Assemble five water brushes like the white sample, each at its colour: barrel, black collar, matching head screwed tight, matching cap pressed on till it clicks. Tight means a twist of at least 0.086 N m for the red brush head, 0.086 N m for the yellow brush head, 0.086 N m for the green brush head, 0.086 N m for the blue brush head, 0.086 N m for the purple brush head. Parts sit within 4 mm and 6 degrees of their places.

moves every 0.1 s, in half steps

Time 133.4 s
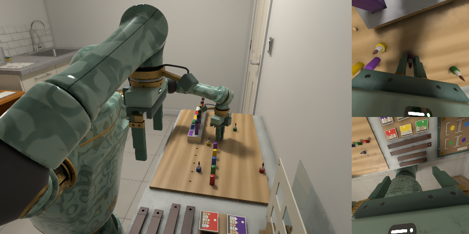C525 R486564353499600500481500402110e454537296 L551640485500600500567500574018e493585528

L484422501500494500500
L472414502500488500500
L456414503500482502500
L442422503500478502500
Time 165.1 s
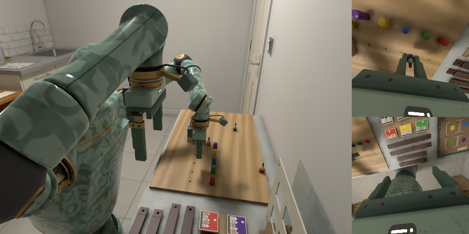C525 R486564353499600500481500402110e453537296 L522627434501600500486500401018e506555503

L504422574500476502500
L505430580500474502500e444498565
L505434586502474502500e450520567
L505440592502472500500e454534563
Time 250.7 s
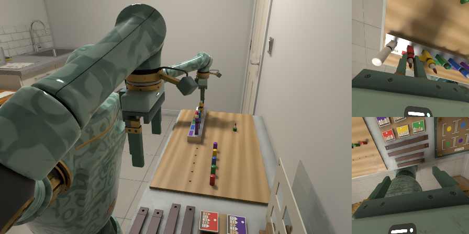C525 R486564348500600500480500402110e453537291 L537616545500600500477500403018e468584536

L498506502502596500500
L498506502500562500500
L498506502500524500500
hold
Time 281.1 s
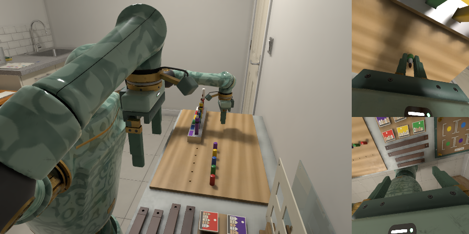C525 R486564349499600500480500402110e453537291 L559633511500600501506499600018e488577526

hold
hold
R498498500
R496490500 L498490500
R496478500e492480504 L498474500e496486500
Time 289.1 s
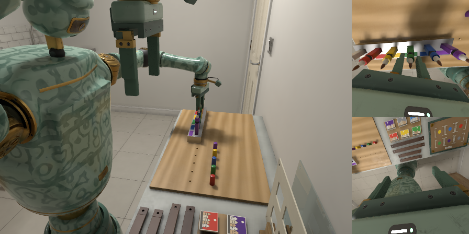C525 R486530349499600500480500402110e442500298 L530617516500600500460501408030e461554537

L500498500500390500500
L500498500498390500500
L498498500498388500500
L498500500500390500500
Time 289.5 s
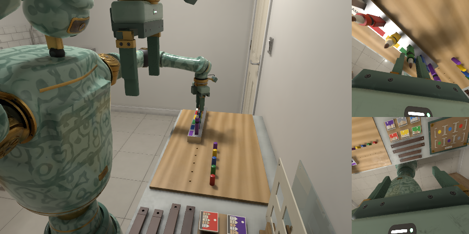C525 R486530349499600500480500402110e442500298 L530616516500600500541500409030e461554537

L500500500500390502500
L500498498498390500500
L500498498500390500500
L498500500500390500500
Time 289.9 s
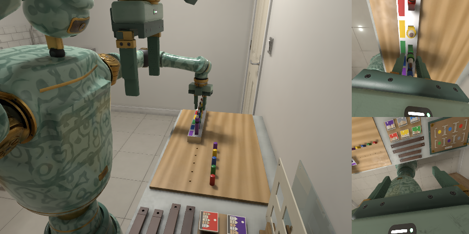C525 R486530349499600500480500402110e442500298 L530616516500600500595500469030e461554537

L498500500500390500500
L500498500498390500500
L500498500498388500500
L498498500500390500500
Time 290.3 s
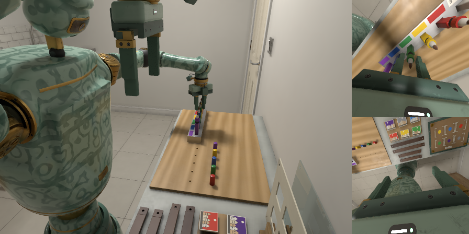C525 R486530349499600500480500402110e442500298 L530616516500600499587500550030e461554537

L498498500500390500500e502494500
L500498500498388500500
L500498500498390500500
L498500500498390502500
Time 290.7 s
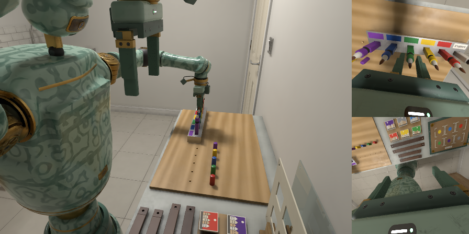C525 R486530349499600500480500402110e442500297 L530616516500600500522500598030e461553537

L500500500500390502500
L500498500500390500500
L500498500500388500500
L498498500498390500500
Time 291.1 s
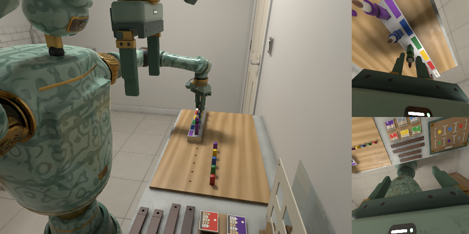C525 R486530349499600500480500402110e442500297 L530616516500600500442500581030e461554537

L498500500500390500500
L498498500500390500500
L500498498500398500500
L500498500500436500500
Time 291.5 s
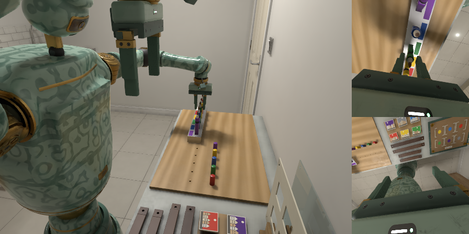C525 R486530349499600500480500402110e442500297 L530616516500600500401500514030e461554537

L500500500500478500500
hold
hold
L498498500500500500483
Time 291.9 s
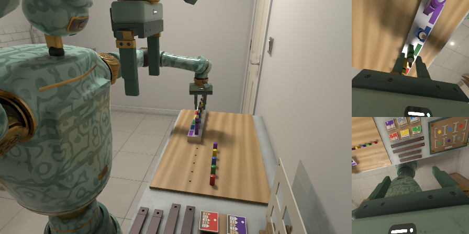C525 R486530349499600500480500402110e442500297 L530616516500600500400500504030e461554537

hold
hold
hold
L500500500500508500500
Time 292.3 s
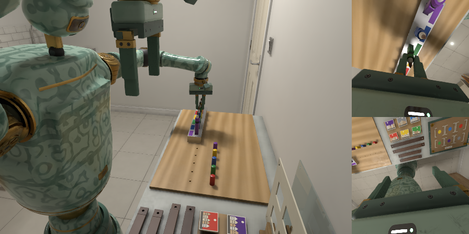C525 R486530349499600500480500402110e442500297 L530616516500600500400500505018e461554537

L500500500500546500500
L500500500500588498500
L500500500500608498500
L500500500500610500500
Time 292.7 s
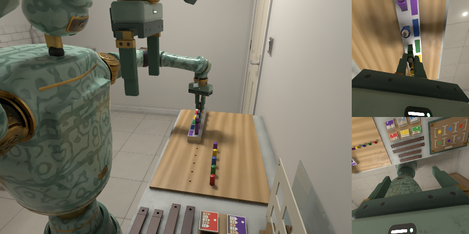C525 R486530349499600500480500402110e442500297 L530616516501600500417500556018e461554537

L500500500500610500500
L498500498500610500500
L498500498500612500500e500496502
L498500500500610500500
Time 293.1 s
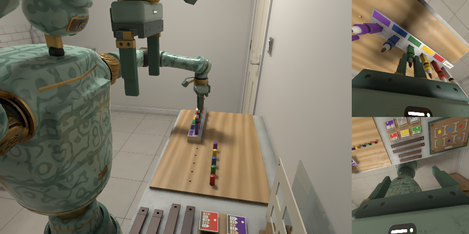C525 R486530349499600500480500402110e442500297 L530616516500600499496501600018e461554537

L500500500500610500500
L500500500502610498500
L500500500502612498500
L498500500500612500500
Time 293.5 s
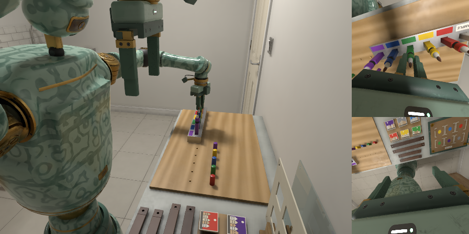C525 R486530349499600500480500402110e442500297 L530616516500600500571500571018e461554537

L498500500500612500500
L498500500502612500500
L498500500502610500500
L500500500500610500500
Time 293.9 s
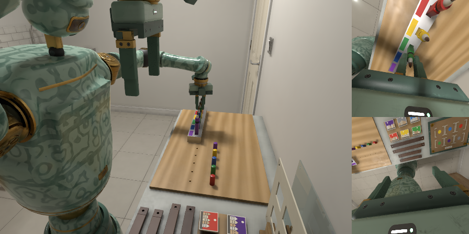C525 R486530349499600500480500402110e442500297 L530616516500600500600500495018e461554537

L500500500500610500500
L500500500500612500500e502496502
L498500500500610500500
L498500500500610500500
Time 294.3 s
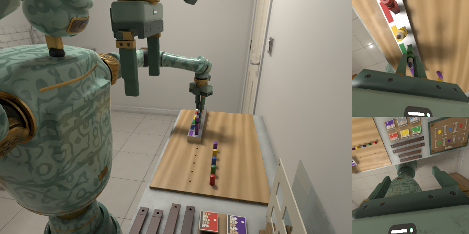C525 R486530349499600500480500402110e442500298 L530616516499600500563500423018e461554537

L498500500502610500500
L500500500500610498500
L500500502500612500500
L500500502500612500500
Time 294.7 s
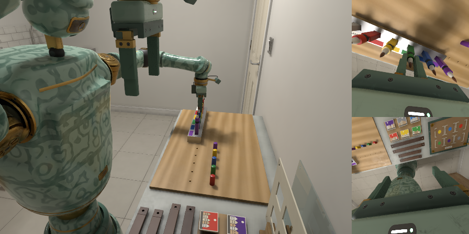C525 R486530349499600500480500402110e442500298 L530616516500600500485500401018e461554537

L500500500502610500500
L498500500502602498500
L498500500500564498500
L500500500500524500500
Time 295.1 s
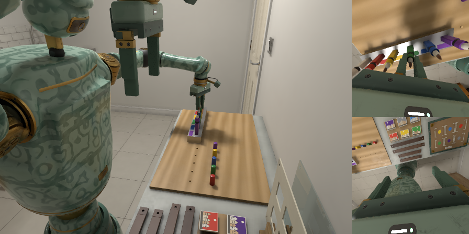C525 R486530349499600500480500402110e442500298 L530616516500600500432500426018e461554537

hold
hold
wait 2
L500500500500500500512
hold
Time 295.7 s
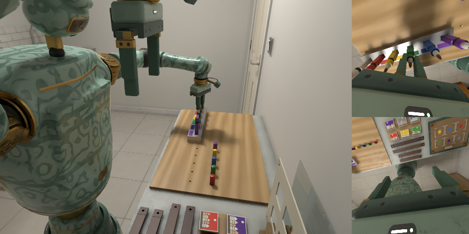C525 R486530349499600500480500402110e442500298 L530616516500600500432500427022e461554537

hold
L498498500
L498498500500476500500
L498498500500430500500
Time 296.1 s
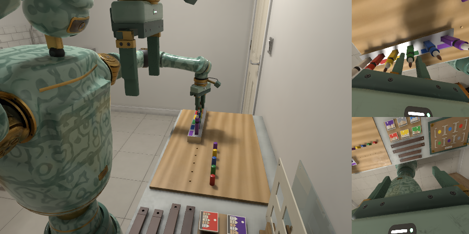C525 R486530349499600500480500402110e442500298 L530616516500600501437500422030e461554537

L500500500500400500500
L500500500500392500500
L498498500500390500500
L498498500500388500500
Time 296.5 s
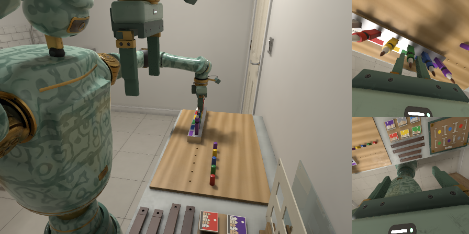C525 R486530349499600500480500402110e442500298 L530616516499600501511501401030e461555537

L500498500500388500500
L500500500500390500500
L500500500500390500500
L500498500500388500500
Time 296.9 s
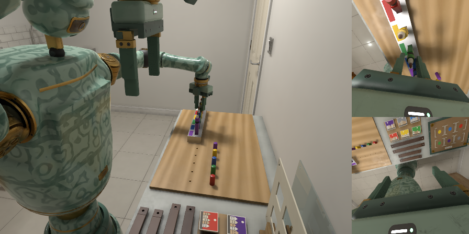C525 R486530349499600500480500402110e442500298 L530616516499600500581501441030e461555537

L498498500500390500500
L498500500500390500500
L500500500500388500500
L500498500500390500500
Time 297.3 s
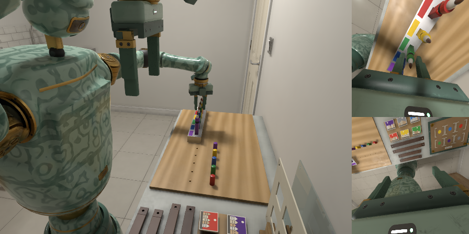C525 R486530349499600500480500402110e442500298 L530616516499600500598501521030e461555537

L500498500498390500500
L498498500498390500500
L498500500500390500500
L500500498500390500500
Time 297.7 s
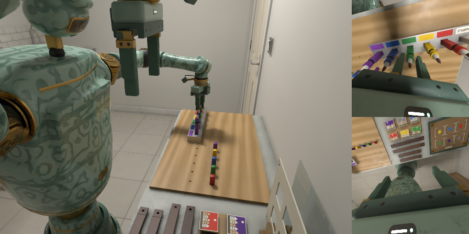C525 R486530349499600500480500402110e442500298 L530616516500600500550501586030e461555537

L500498498500390500500
L500498500500390500500
L498500500500390500500
L498500500498390500500
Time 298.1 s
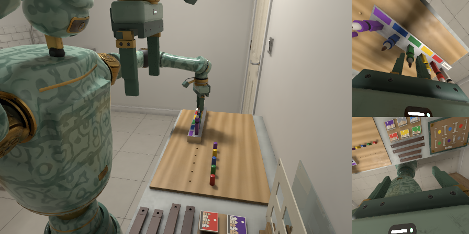C525 R486530349499600500480500402110e442500298 L530616516500600500471500596030e461555537

L500500500498388500500
L500498500500388500500
L498498500500390500500
L498500500498390500500e500494502
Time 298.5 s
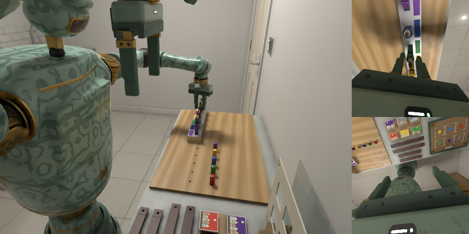C525 R486530349499600500480500402110e442500298 L530616516500600500409500541030e461555537

L500500500498416500500
L500498500500458500500
hold
hold
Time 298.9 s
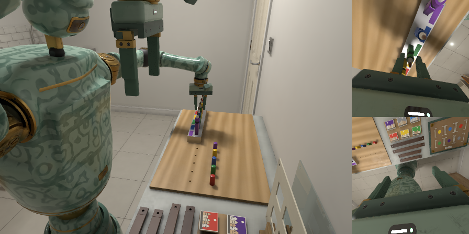C525 R486530349499600500480500402110e442500298 L530616516500600500400500504030e461554537

hold
L500498500500500500483
hold
hold
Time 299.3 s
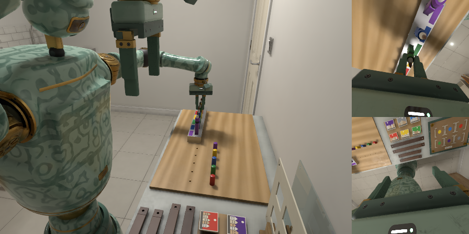C525 R486530349499600500480500402110e442500298 L530616516500600500400500504018e461554537

hold
L498500500500526498500
L498500500500570498500
L500500500500600500500
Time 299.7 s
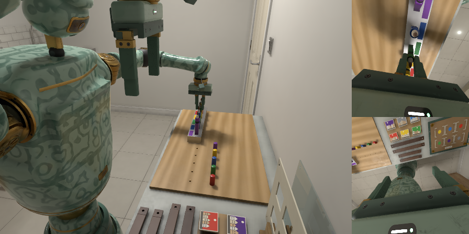C525 R486530349499600500480500402110e442500298 L530616516501600500407501537018e460554537

L500500500502608500500
L500500500502610500500
L498500500500610500500
L498500500500610500500
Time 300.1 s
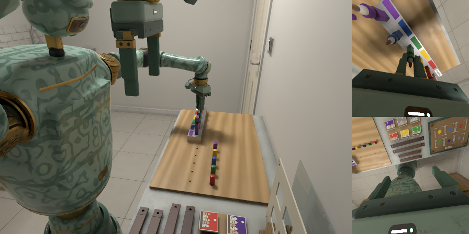C525 R486530349499600500480500402110e442500298 L530616516500600500465501594018e461554537

L500500500500610500500
L500500500502612500500
L498500500502612500500
L498500500500610500500
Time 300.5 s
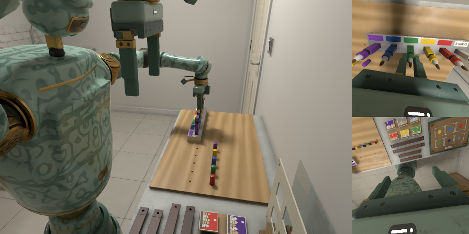C525 R486530349499600500480500402110e442500298 L530616516500600500546500589018e461555537

L498500500500610500500
L500500500502610500500
L500500500502612500500e502494502
L500500500500610500500
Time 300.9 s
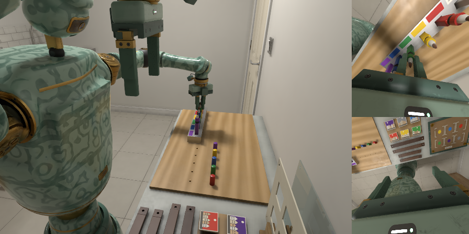C525 R486530349499600500480500402110e442500298 L530616516500600500597501525018e461554537

L498500500500610500500
L498500500500610500500
L498500500500610500500
L498500500500612500500
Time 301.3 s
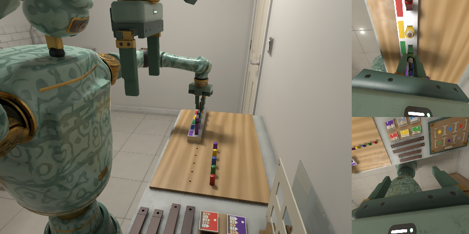C525 R486530349499600500480500402110e442500298 L530616516499600500584500446018e461554537

L498500500502610500500
L500500500502610500500
L500500500500610500500
L500500502500612500500
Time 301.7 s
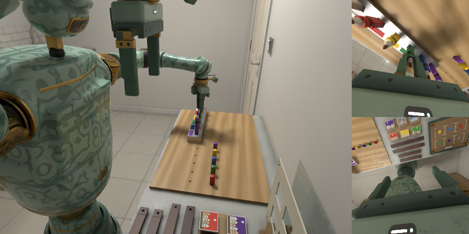C525 R486530349499600500480500402110e442500298 L530617516499600500517500401018e461555537

L498500500500612500500
L498500500500612498500
L500500500500610498500
L500500500500586500500
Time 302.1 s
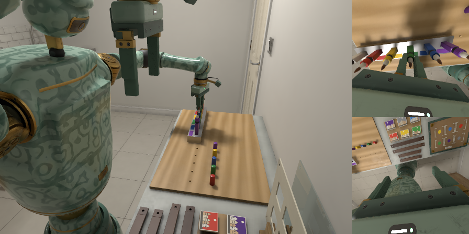C525 R486530349499600500480500402110e442500298 L530617516500600500446500416018e461555537

L500500500500542500500
hold
hold
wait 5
L500500500500500500512
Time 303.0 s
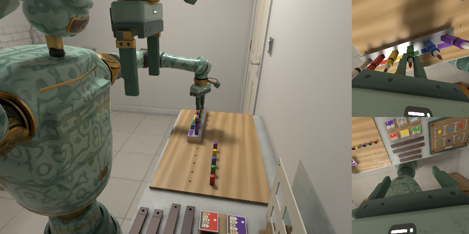C525 R486530349499600500480500402110e442500298 L530617516500600500432500427018e461555537

hold
hold
hold
L500498498500476500500
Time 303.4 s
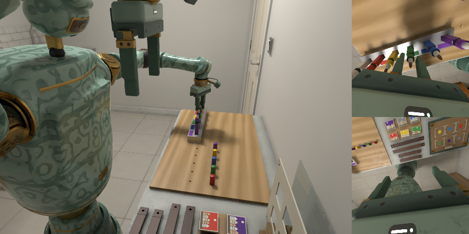C525 R486530349499600500480500402110e442500298 L530617516500600500432500427030e461555537

L500498498500430500500
L500500500500400500500
L498500500500392500500
L498500500500390500500
